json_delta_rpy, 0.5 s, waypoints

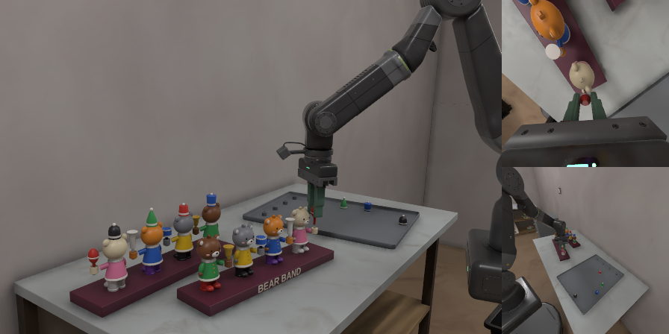R 521 113 122, 0 0 -100, 68 -73 0, 20. Base. Camera 254 1192 458, 37 -91 -21, -93 -38 2

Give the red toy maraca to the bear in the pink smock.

{"arm": {"position": {"x": -0.3, "y": 0.5, "z": -9.5}, "grip": 0.15}, "base": {"forward": -0.1, "left": -0.1, "turn_left": 0.0}}
